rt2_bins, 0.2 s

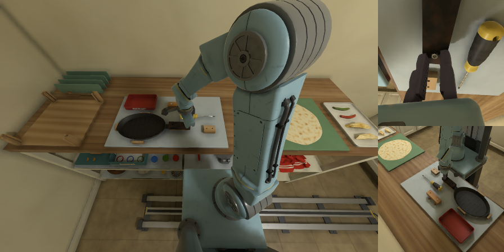R 383 207 74, 0 0 -100, 94 34 1, 17. Camera 11 185 590, 55 0 -83, 1 -100 0

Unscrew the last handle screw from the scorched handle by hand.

0 128 125 128 127 130 43 193
